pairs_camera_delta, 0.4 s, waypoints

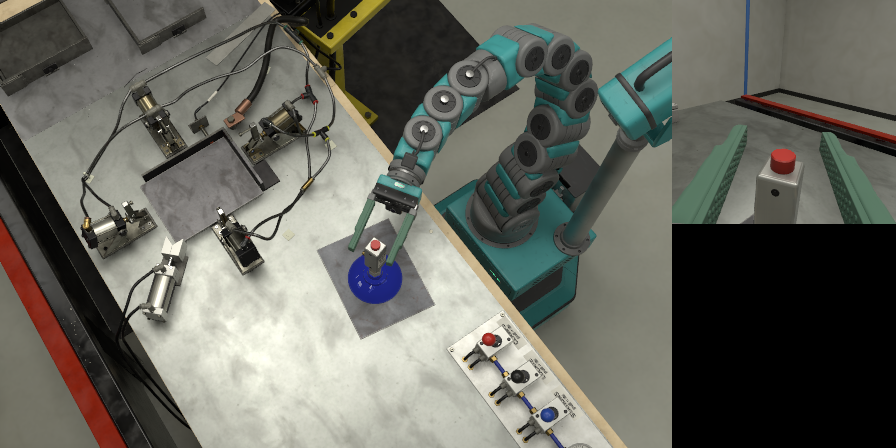R 64 48 1435, -40 86 -33, -92 -35 19, 60. Camera 2370, -4 -39 -92

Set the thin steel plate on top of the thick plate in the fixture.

position x=-1 y=+14 z=+29 rotation rx=+0.5 ry=+2.0 rz=+4.6
